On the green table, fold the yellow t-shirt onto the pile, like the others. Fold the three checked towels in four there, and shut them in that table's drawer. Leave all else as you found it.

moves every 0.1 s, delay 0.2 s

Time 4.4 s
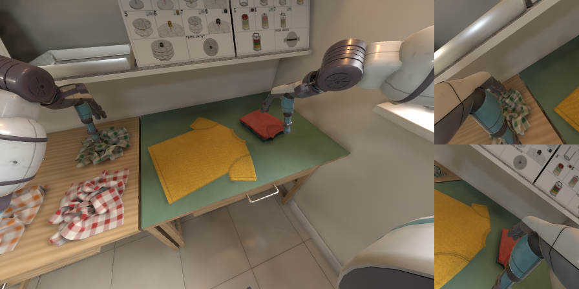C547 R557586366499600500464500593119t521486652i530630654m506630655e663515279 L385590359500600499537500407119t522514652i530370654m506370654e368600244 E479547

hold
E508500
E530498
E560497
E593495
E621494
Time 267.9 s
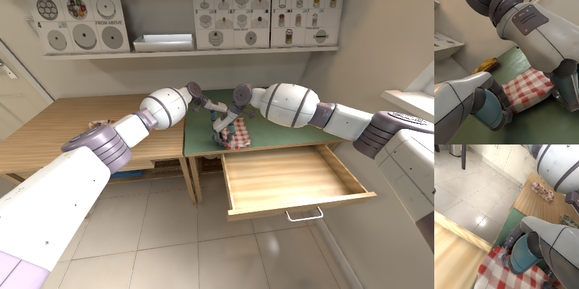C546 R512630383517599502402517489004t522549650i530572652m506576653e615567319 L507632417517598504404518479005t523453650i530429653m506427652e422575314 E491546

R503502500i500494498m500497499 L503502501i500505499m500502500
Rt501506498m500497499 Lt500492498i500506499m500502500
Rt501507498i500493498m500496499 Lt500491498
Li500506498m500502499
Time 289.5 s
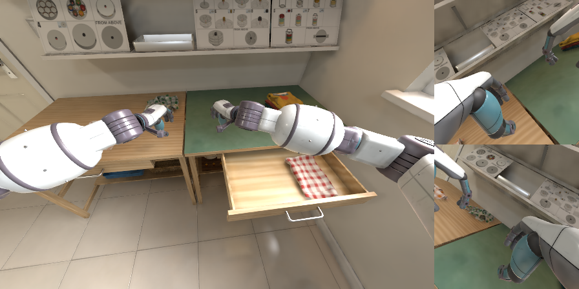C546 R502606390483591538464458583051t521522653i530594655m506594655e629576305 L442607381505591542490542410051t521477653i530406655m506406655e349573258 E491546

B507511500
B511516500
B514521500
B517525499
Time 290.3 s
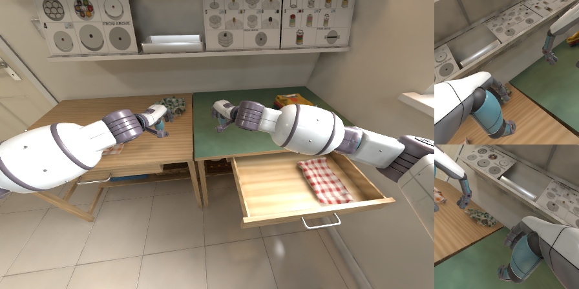C546 R502606390483591538464458583051t521522653i530594655m506594655e631576304 L442607381505591542490542410051t521477653i530406655m506406655e351573258 E491546

B524537499
B524537500
B524536500
B523534499
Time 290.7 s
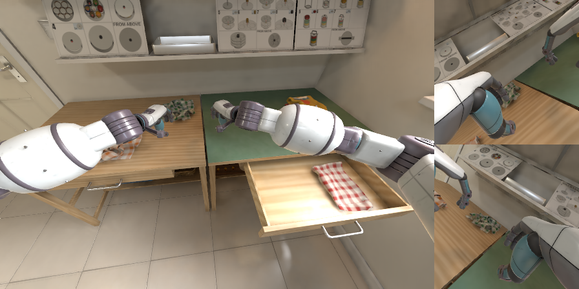C546 R502606390483591538464458583051t521522653i530594655m506594655e631576304 L442607381505591542490542410051t521477653i530406655m506406655e351573257 E491546

B522532499
B520530500
B518527500
B515523500
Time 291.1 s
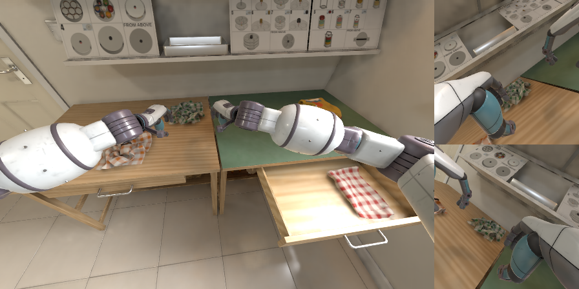C546 R502606390484591538464458583051t521522653i530594655m506594655e631576304 L442607381505591542490542410051t521477653i530406655m506406655e351573257 E491546

B512518500
B509513500
B505508500
hold
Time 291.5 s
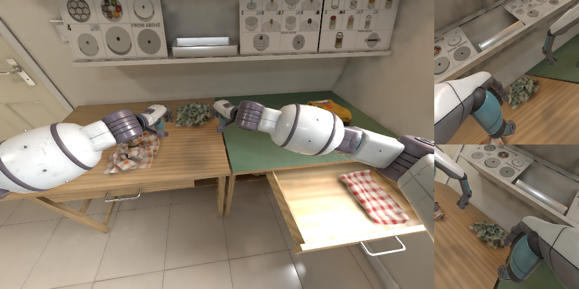C546 R502606390484591538464458583051t521522653i530594655m506594655e630576305 L442607381506591542490542410051t521477653i530406655m506406655e350573258 E491546

hold
hold
hold
hold
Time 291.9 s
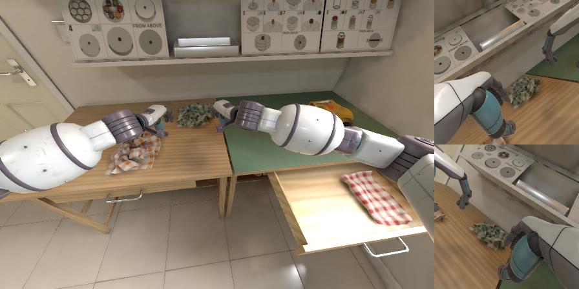C546 R502606390484591538464458583051t521522653i530594655m506594655e629576305 L442607381505591542490542410051t521477653i530406655m506406655e349573258 E491546

hold
hold
hold
R497500506t500498500i500502500m500502500 L500500507t500502500i500498500m500498500
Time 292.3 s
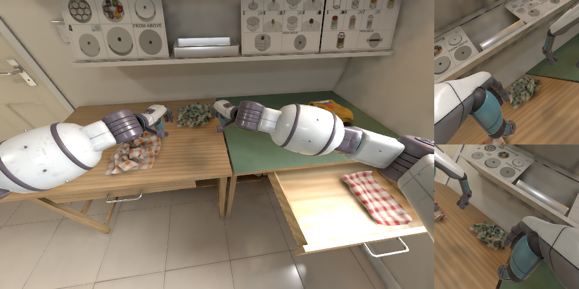C546 R502606390483591538464458583051t521522653i530594655m506594655e629576305 L442607381505591542490542410051t521477653i530406655m506406655e349573258 E491546

R493501513501499500500 L500500514501501500500
R491501517t500496500i500503500m500503500 L500501518t500504500i500497500m500497500
R491501517501499501500t500499500i500501500m500501500 L499502519501501500500t500502500i500499500m500499500
R490501517501498501500t500496500i500504500m500503500 L500501519t501504500i500496500m500496500
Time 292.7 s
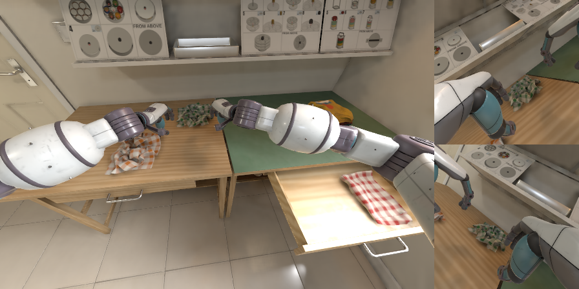C546 R500607394483591539463458583054t521521653i530595655m506596655e627577307 L442607385506590542489543410054t521479653i530405655m506404655e350573260 E491546

R490502518t500499500i500501500m500501500 L500501520501501500500t501501500i500499500m500499500
R489502520501499501500t501495500i500504500m500504500e487500510 L500502522502501500500t500504500i500496500m500496500e507499511
R489503522501499501500t501499500i500501500m500501500e487500509 L500504524502501500500t500501500i500499500m500499500
R488504523501499501500t500496500i500504500m500504500e486501509 L500503525501502500500t500505500i500496500m500496500
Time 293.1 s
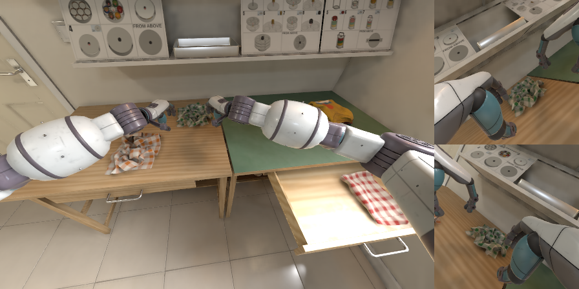C546 R495607402482590539462457582059t521518653i530598655m506598655e622578310 L442607394506590543488544411060t522482653i530402655m505402655e353574264 E491546

R488504523502499501500t500499500i500501500m500501500 L501504525501502500500t500501500i500499500m500499500
R488505524502499501500t500496500i500504500m500504500 L501505526t500504500i500496500m500496500
R488505524t500499500i500501500m500501500 L501505526502500500500t500501500i500499500m500499500
R488505524501499501500t500496500i500504500m500504500 L501505526t500504500i500496500m500496500
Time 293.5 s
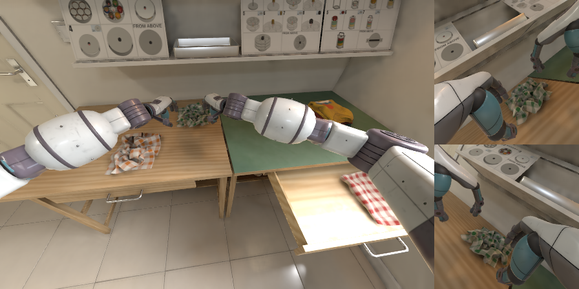C546 R490609412480589540461455580065t521515653i530601655m506601655e615578314 L443609405507589544485545412066t521485653i530399655m505399655e357574270 E491546

R489506523t500499500i500501500m500501500 L501506525502500500500t500501500i500499500m500499500
R490507522502500500500t500496500i500504500m500504500e484501508 L502507523t500504500i500496500m500496500
R491507520t500499500i500501500m500501500 L502508521t500501500i500499500m500499500
R492509518t500496500i500504500m500504500 L501509519501500500500t500504500i500496500m500496500e511503511
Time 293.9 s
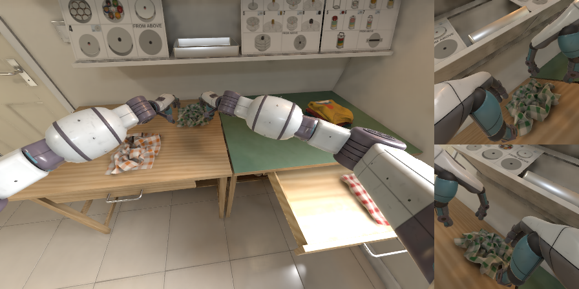C546 R485611422479589541460454580071t521512653i530604655m506604655e607580318 L443612416507589546485546413071t521488653i530396655m505396655e363576277 E491546

R492510517501500501500t500499500i499501500m500501500 L502510518502500499500t500501500i500499500m501500500e511504510
R493511516t500496500i499504500m500504500 L502511517t500504500i500496500m500496500
R494511514501500501500t500499500i500501500m500501500 L502511515501500500500t500501500i500499500m500499500
R495511513t500496500i500504500m500504500 L502511513t500504500i500496500m500496500
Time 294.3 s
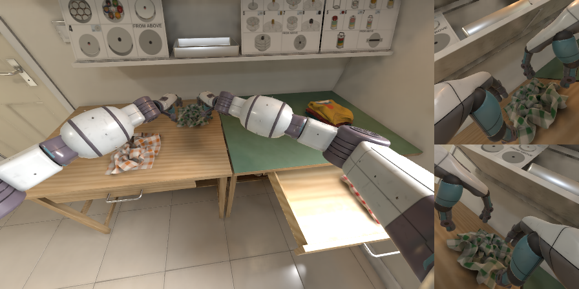C546 R482615430479588542461453579077t521510653i530607655m506607655e601580321 L444616424508588547486548413077t521490653i530393655m506393655e368577282 E491546

R496509511t500493500i500506500m500506500 L502510511t500507500i500494500m500494500
R496505506501500500500i500506500m500506500 L501506507501500500500i500494500m500494500
R499502502i500504500
hold
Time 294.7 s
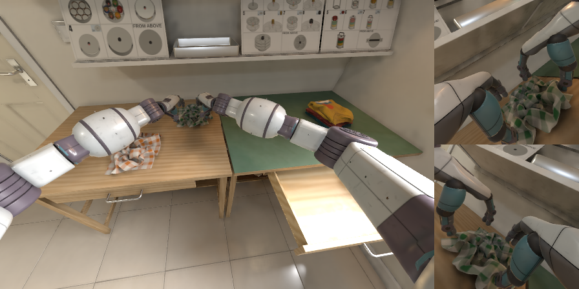C546 R479619436478588543461452579087t521504653i530612655m506612655e595582323 L445620430508588547485548413087t521496653i530388655m506388655e373579285 E491546

hold
hold
hold
hold
R501500500
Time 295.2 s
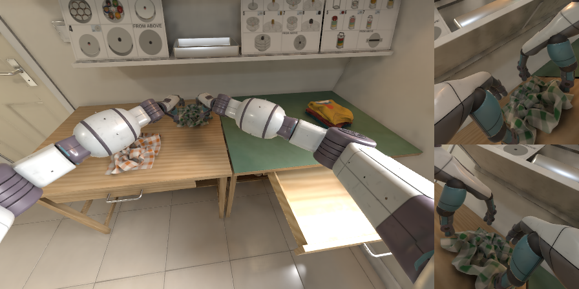C546 R479619436478587543461452578092t521502653i530614655m506614655e595583323 L445620430508587548486549414092t521498653i530386655m506386655e373580285 E491546

hold
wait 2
R499503501 L500503501
R499506502 L499506502
R499509503 L499508503
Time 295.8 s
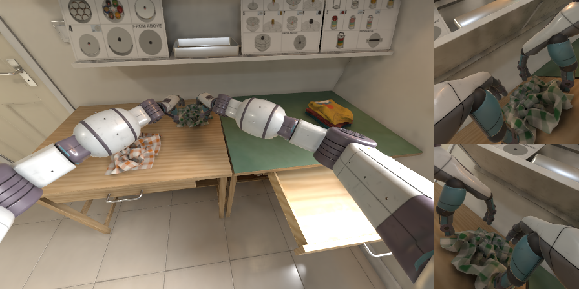C546 R480619436478587543461452578092t521502653i530614655m506614655e595583323 L445620430508587548486549414092t521498653i530386655m506386655e373580285 E491546

R499509503 L499509503
R499508503 L499508502
R499506503 L499506502
L499503501
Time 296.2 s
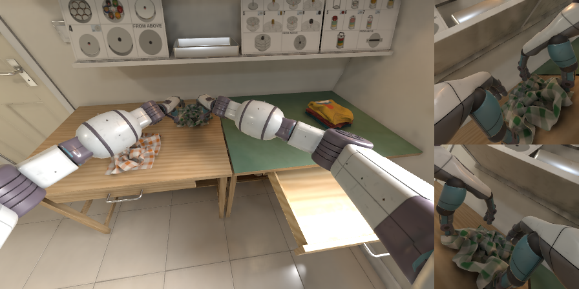C546 R479623437478588543461452578092t521502653i530614655m506614655e594585323 L444624431508587548485548414092t521498653i530386655m506386655e374582286 E491546

R500501500
hold
hold
Rt501499500
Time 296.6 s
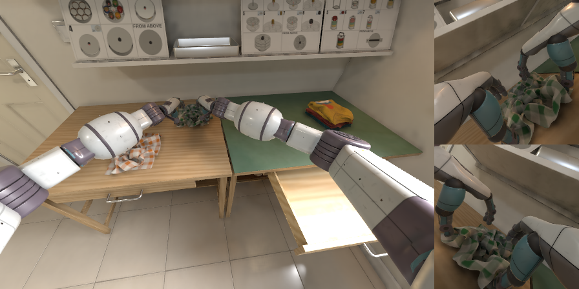C546 R479624438478588543461452578092t521502653i530614655m506614655e593586323 L444625432508587548485549414092t521498653i530386655m506386655e375582286 E491546

L500501501
R500501501t501498500 Lt501501501
hold
Lt501501500
hold
Rt500498500 L500502501
Lt501502500
R500502500 L500501500
R502502496 L499502495
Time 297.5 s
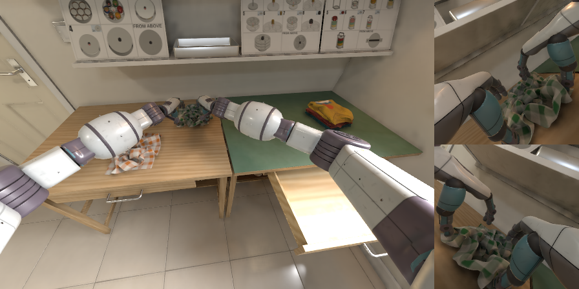C546 R479624438478588543461452578092t521502653i530614655m506614655e593585323 L444625432508588548485548414092t521498653i530386655m506386655e375582286 E491546

R505503491 L498503490
R506504489t500497500 L497504488
R506505489t500496500 L498505488t500504499
R506506490 L498506488
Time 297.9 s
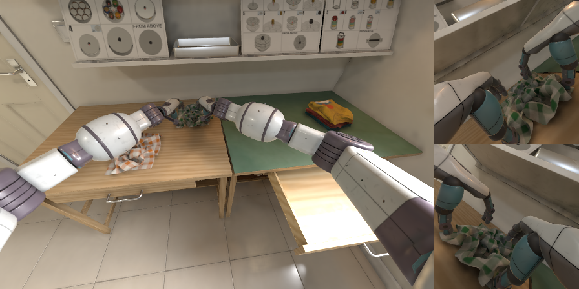C546 R480624435478588543461452578091t521503654i530614655m506614655e594586322 L443625429508587548486548414091t522497654i530386655m506386655e373583284 E491546

R507506490t500493499 L497507489
R506507490t500491499 L497507489t499507499
R506508490t500490499 L497508488t499508499
R507508490t500489498 L497508488t499510499
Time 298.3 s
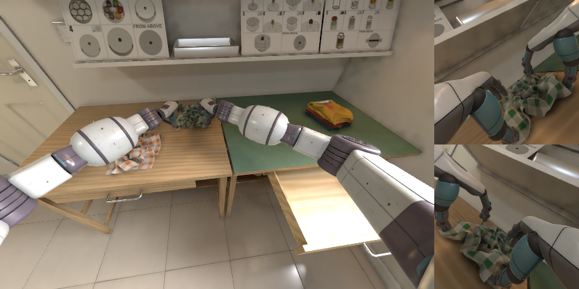C546 R482625431478588543461452578088t522506654i530614655m506614655e599588320 L443626425508587548486549414088t522494654i530386655m506386655e370584281 E491546

R507509490t499487498 L496509488t499511499
R506509490t499486498 L497509489t499513499
R507509490t499484498 L497510489t499514499
R507510489t499483498 L497511488t499515498
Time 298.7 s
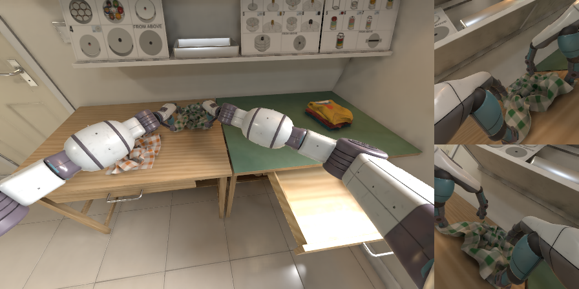C546 R485625426478588543461452578086t522508654i530614655m506614655e602589317 L441626419508587548486548414086t521493653i530386655m506386655e367586277 E491546

R507511489t499482498 L496511487t500516498
R507511490t499481497 L496512487t500518498
R507512490t499480497 L496512488t500519498
R507512489t499480496 L497513488t500520497
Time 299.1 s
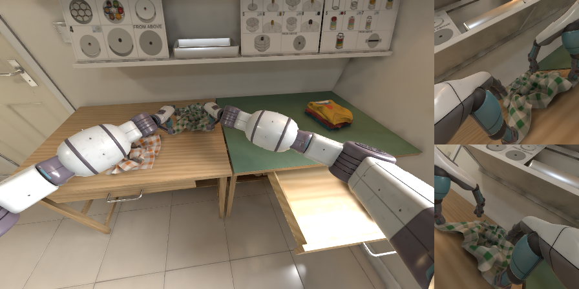C546 R488625422478588543461452578087t522507654i530614655m506614655e606590315 L440626414508588548486548414087t521493654i530386655m506386655e364586273 E491546

R507513489t499480497 L497513488t500521496
R507513489t499480496 L496513487t501522496
R507513490t499479496 L496514489t501522496
L498514493t501521496
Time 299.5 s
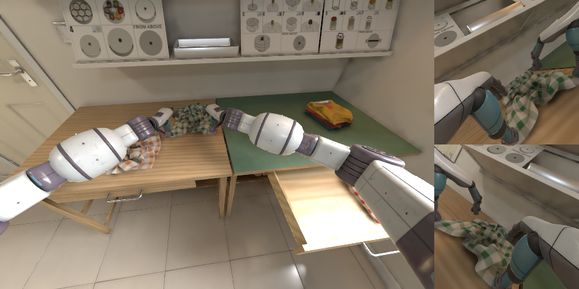C546 R490625417478588543461452579089t521504653i530614655m506614655e611591312 L439626408508588548485548414089t521495654i530386655m506386655e361587269 E491546

R502513499t500481496 Lt501521496
hold
Rt500483496
Rt500484497 Lt501518496
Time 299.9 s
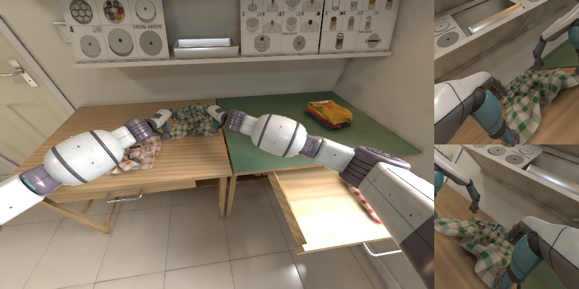C546 R492625414478588542461452579092t521502653i530614655m506614655e613591311 L438626406508588547485548413092t521498653i530386655m506386655e359587267 E491546

R501510499t500485497 L499512499
R501508496t501485497 L500509497t502516496
R501507494 L500508495t502515496
R502507493t501486497 L501509494t502511497
R502507492 L501509494t502509497
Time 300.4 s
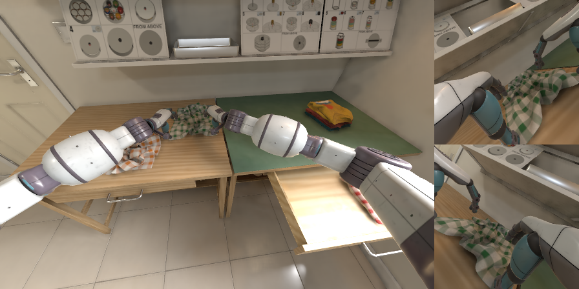C546 R492625413479588542461453579093t521501652i530614655m506614655e614591310 L438625405508588547485547413095t521501652i530386655m506386655e359586266 E491546

R502507490 L501508493t501509498
R502507489 L501508492
R502507489t501489498 L501507492
R503507487e507505492 L501508491
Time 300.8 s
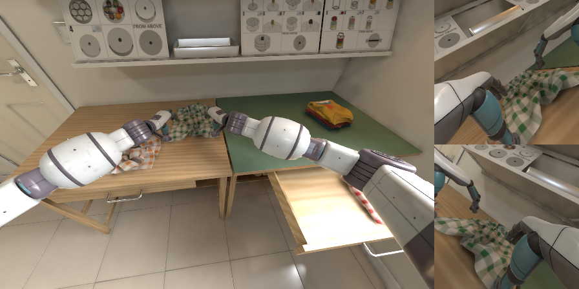C546 R493625409478588542461452579096t521498651i530614655m506614655e616592308 L439626402508588547485548413096t522502650i530386655m506386655e358587264 E491546

R503507487t501489498e508504492 L501508490t501509498
R503508486e508505491 L501508490
R503508486e507506491 L501508491
R503508487e507506491 L502507491
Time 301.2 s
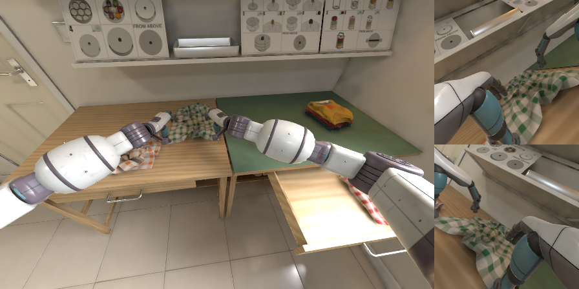C546 R494625404478588543461452578098t521496651i530614655m506614655e619592306 L439625398508588547485548414096t522502650i530386655m506386655e357588261 E491546

R504508488e507506491 L501507492
R504508489e506506491 L501508492t500509499
R503508489e506506491 L501508492
R502508490t500489498e505505492 L500508493
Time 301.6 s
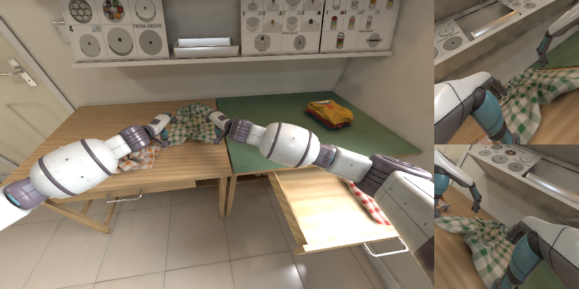C546 R495625398479588543460452578098t521496651i530614655m506614655e622592303 L440625394508588548485548414096t522502650i530386655m506386655e355588258 E491546

R502508491e505505493 L500508495
Re503505494 L500507497
R501508498
hold
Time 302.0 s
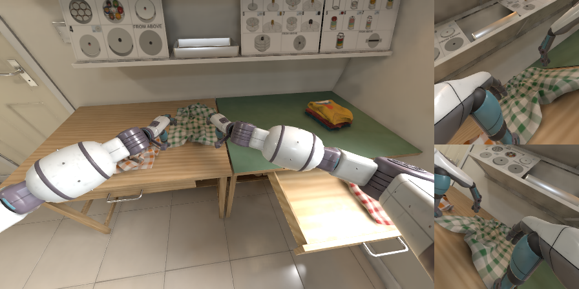C546 R496625394478588542461452579098t521496651i530614655m506614655e624593301 L440626391508588547485548414095t521502650i530386655m506386655e354588257 E491546

hold
R501507500500501499500t501498501i500499500m500499500 L500507501499499500500t500504501i500501500m500502500
R501506499498501498500t501506502i500496500m500497500 L500506500497500500500t500496503i500503500m500503500
R501506498496500498500t500507502m500496500 L501505500495500501500t500494503i500504500m500504500
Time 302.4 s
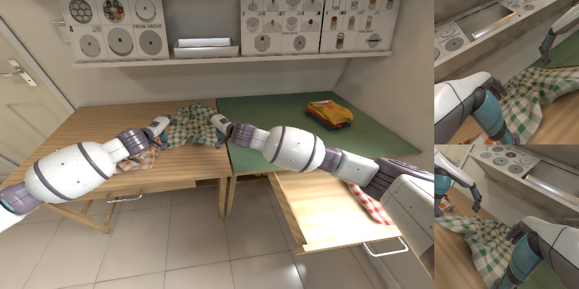C546 R497625393479588542461453579097t521496651i530614655m506614655e624593301 L440626390508588547486548413095t521502650i530386655m506386655e354588256 E491546

R501504499495500498500t500505501i500496500m500495500 L500504500494500501500t501495501i500505500m500504500
R501503500494500497500t501505501i500496500m500496500 L500502501493500501500t501496500i500505500m500504500e500488510
R500501499493500497500t501502501i500499500m500499500 L500501500492500501500t501497500i500505500m500505500
R500500499493500496500t501508500i500495500m500498499 L501500500492500501500t500496500i500505500m500505500
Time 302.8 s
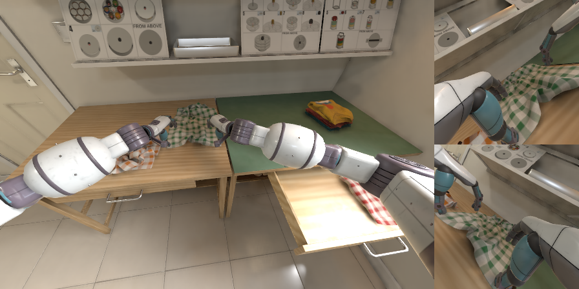C546 R497626392483592536459460582084t521505653i530610655m506610655e624591302 L440627389506592539485540409084t521495653i530390655m506390655e354585258 E491546

R500501498492500496500t500511500i500494500m500497499 L501500499491500501500t500495500i500505500m500505500
R500502499491500496500t500498500i500499500m500499500e494486512 L500502499490500502500i500505500m500505500
R500503500491500495500t500498500i500499500m500496501 L500502501490500502500t500495500i500505500m500505500
R500503500492500495500t500499500i500496500m500495501 L500504501491500501500t500495500i500504500m500505500
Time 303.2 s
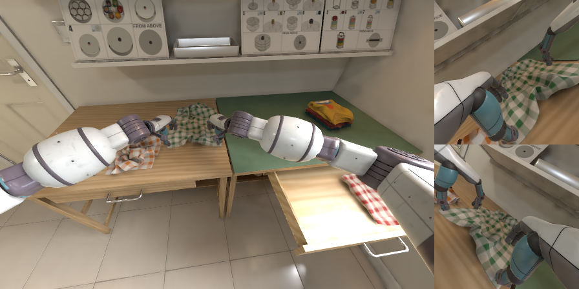C546 R498627391487596527458470586074t522512653i530605655m506607654e622587306 L440627389505596529485529406075t521491653i530396655m506395655e355580263 E491546

R499504500492500496500t500506500i500495500m500494500 L500505500491500501500t500495500i500505500m500505500
R500504501492500497500t500509500i500495500m500495500 L500504500492500501500t500496500
R500503501493500497500t500509500i500495500m500494500 L500503501493500501500t500496500i500504500m500504500
R500504500494500497500t500503500i500495500m500495500 L500505501494500501500t500496500e504493509
